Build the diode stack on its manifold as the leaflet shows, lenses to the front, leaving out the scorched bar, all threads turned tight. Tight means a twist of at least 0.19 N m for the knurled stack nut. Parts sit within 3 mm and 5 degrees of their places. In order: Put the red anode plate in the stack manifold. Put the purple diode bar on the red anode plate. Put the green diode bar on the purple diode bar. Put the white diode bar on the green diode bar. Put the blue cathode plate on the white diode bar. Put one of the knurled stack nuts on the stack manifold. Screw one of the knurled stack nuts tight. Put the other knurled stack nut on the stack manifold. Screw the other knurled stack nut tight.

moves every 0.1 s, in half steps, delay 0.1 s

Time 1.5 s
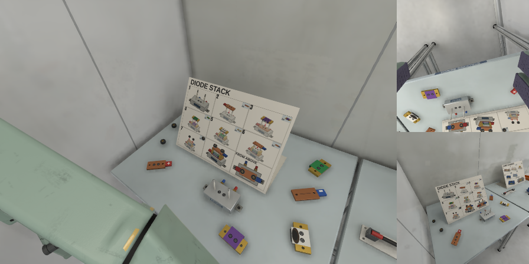C542 R432581288500600500442500582120e501563249

hold
B504501500
B515502500
B530504500
B544506500
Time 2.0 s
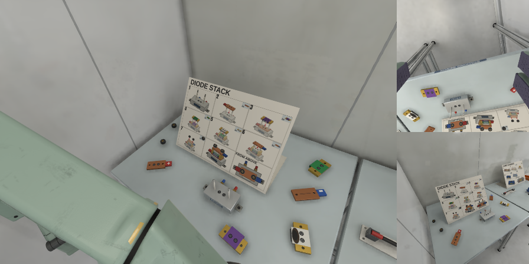C542 R434580290500600500442500582120e503563250

B554508500
B560509500
B563509500
B560508499
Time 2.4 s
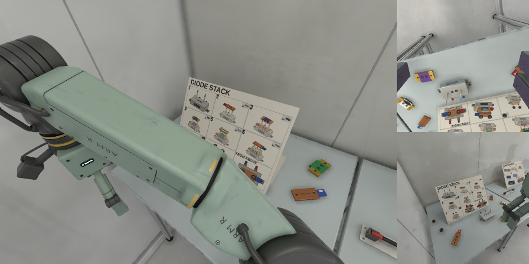C542 R451581306500600500442500582120e518563265

B553507499
B541506500
B527504500
B513502500
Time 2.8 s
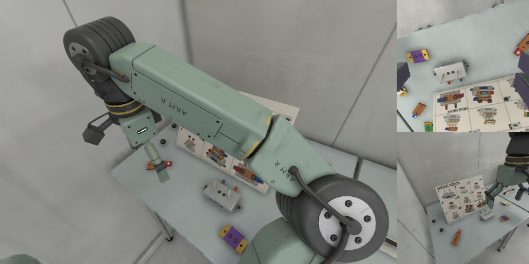C542 R466581320500600500442500582120e534563280

hold
hold
hold
hold
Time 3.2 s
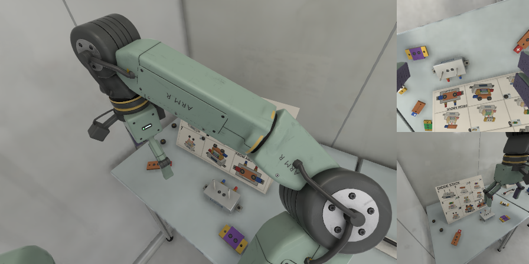C542 R467581321500600500442500582120e536563282

hold
hold
R497508508500512500460
R492518517500528500460
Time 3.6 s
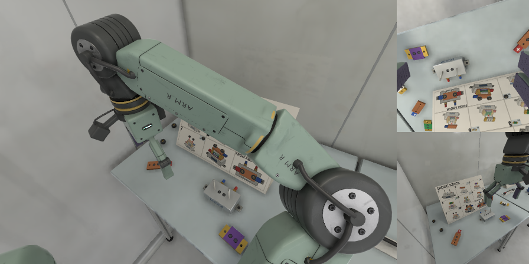C542 R467581321500600500443500582120e536563282

R487528525500548500460e493492499
R481536532500568500460e491496508
R480542539500580500460e487502516
R479544542500584500460e486506519
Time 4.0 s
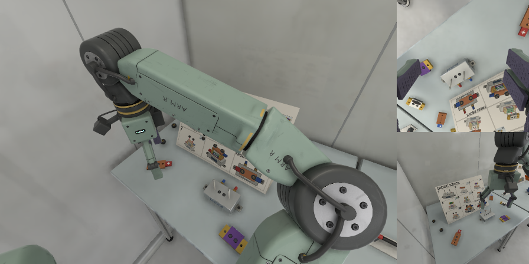C542 R464587327500600500478501598095e535562283

R477546543503590501461e486520534
R477546543503590501500e489538546
R479546542500588500500e487536545
R478548544500590500500e483528538
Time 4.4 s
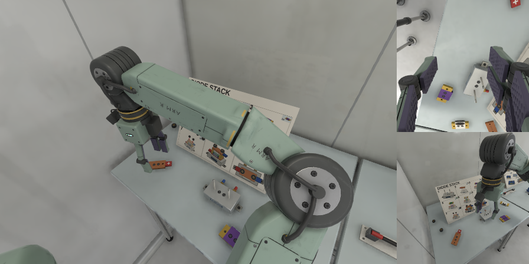C542 R460597336500600500541500591058e532566289

R477544543502590499500e484528535
R477546543503590501500e483522531
R479546542501588502500e482516525
R480548544500592500500e480520528
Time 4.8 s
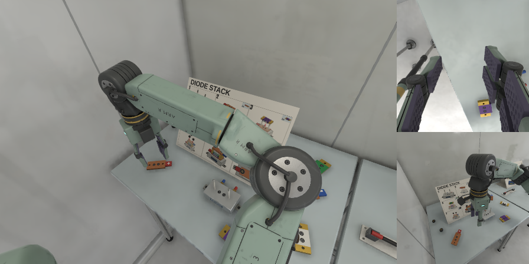C542 R455606345500600500587500549052e528571297

R477546543502592499500e478516525
R477546543502588499500e478518525
R477546543502590499500e477522527
R479546542501588502500e477516523
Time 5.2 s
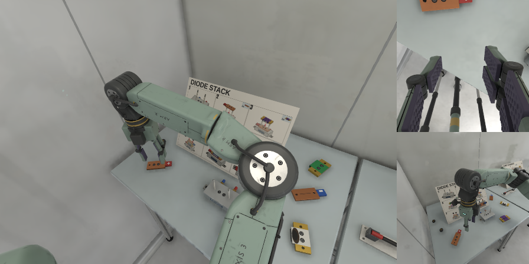C542 R450616353501600499599499487052e523575303

R478548544503592501500e472508521
R477546543502590499500e473518523
R479544542502588499500e473530529
R479546542500588500500
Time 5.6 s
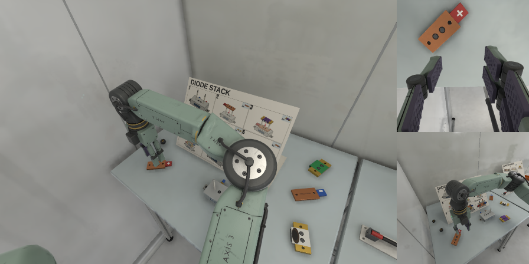C542 R446626362500600500572499430052e517578308

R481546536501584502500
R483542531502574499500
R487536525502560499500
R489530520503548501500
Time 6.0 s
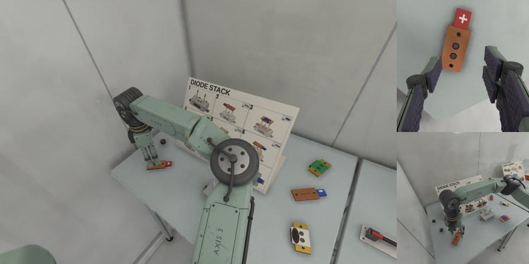C542 R442635370501600499523499403052e511582312

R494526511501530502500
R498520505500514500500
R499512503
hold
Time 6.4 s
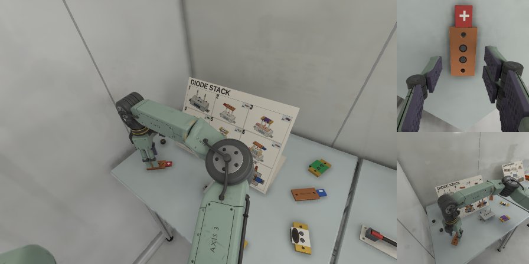C542 R441640372500600500504500400052e509583313

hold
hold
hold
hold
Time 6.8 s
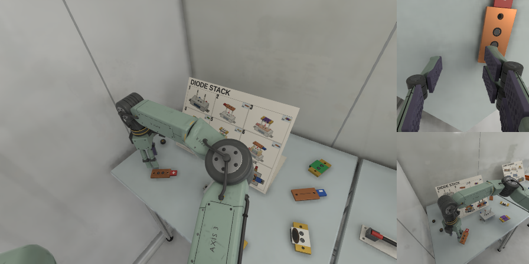C542 R441640372500600500504500400052e509584313

hold
hold
R509500485500502500500
R518500471500504500500
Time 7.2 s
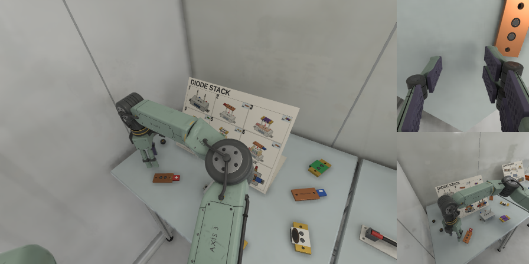C542 R441640372500600500504500400052e509584313

R527498451500508500500
R533500440500510500500e556490469
R534500442500510500500e558506473
R528500453500510500500e549518481
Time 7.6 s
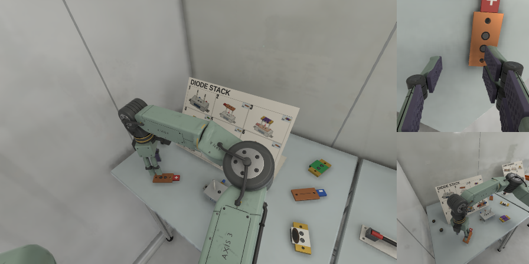C542 R447640361500600501498501400052e518581309

R519500468e532516488
R511500480498504501500
R504500489
hold
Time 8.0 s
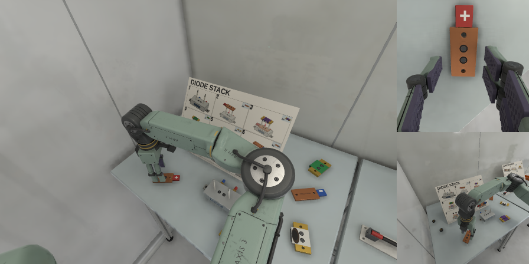C542 R450640355500600501494500400052e526584306

R500500500
hold
R501502502
R501514502
R501526502
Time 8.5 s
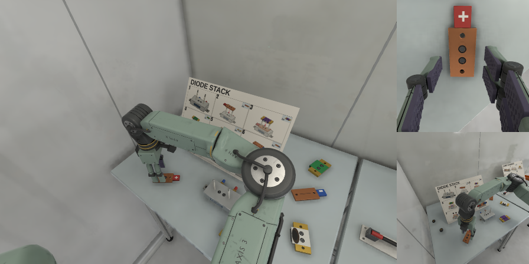C542 R450640355500600500494500400052e526584306

R501530502
R500528500
R500522500
R500514500500500500478
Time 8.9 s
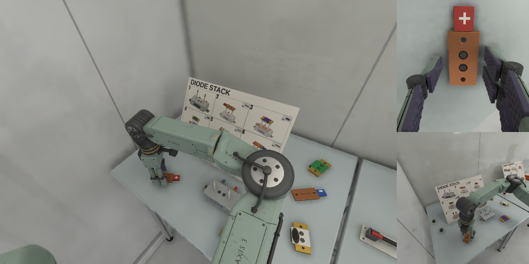C542 R450646355500600500494500400052e526586306

R500506500
hold
hold
hold
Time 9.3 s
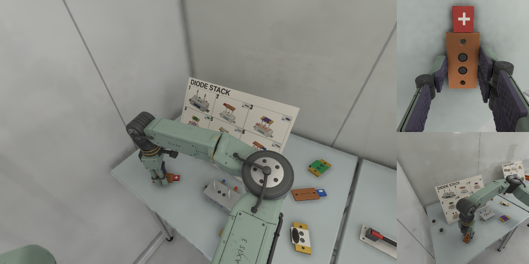C542 R450647355500600500494500400038e526587306

R502482499500498500500
R507462495500490500500
R523450483500462500500
R540452472500434500500
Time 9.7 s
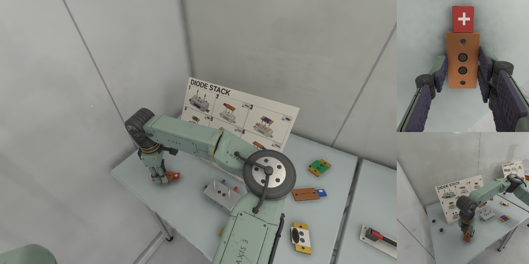C542 R451643355500600500499500400037e527585306

R552458465500414500500
R558464458499408498500e552514465
R562470456499404498500e554524464
R564472455499404498500e553526462
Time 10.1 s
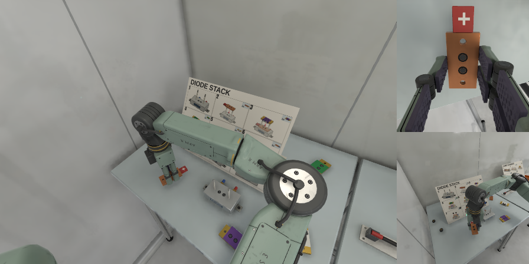C542 R462634347500600501557501418037e536586299

R564470455497404499500e550512455
R562470456497406499500e546494445
R562472456499406498500e545490442
R564470455500404500500e543492438
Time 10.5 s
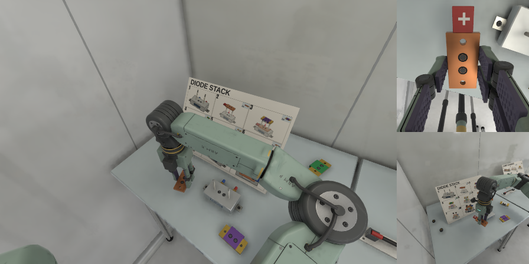C542 R476628338500600500596500472037e547588289

R564470455500404500500e540484431
R564472455497404499500e536486432
R558472458499410498500e529486435
R553474462499418498500e527488436
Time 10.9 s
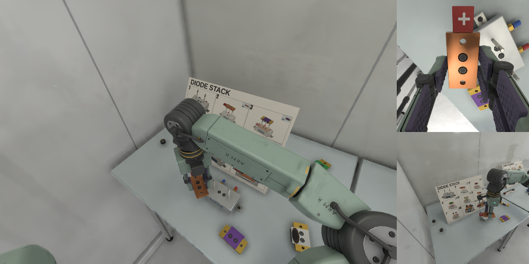C542 R489623329500600500592500539037e556586276

R545478468499432498500e518486446
R537482473497446499500e516498461
R528488479498466501500e511500469
R519492488500484500500e507494475
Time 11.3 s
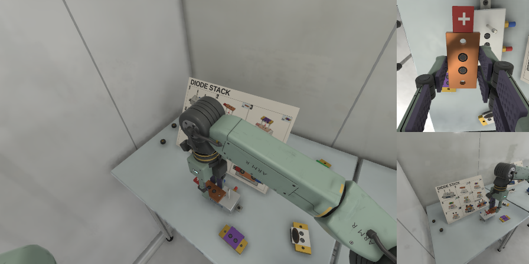C542 R498619323500600500565500576037e560584265

R508494494e503492486
Re500496496
hold
hold
R506504513
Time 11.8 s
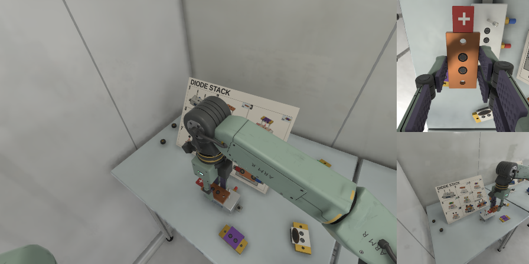C542 R499618321500600500563500578037e561584261

R514510527
R518518538
R518520542
R517520539
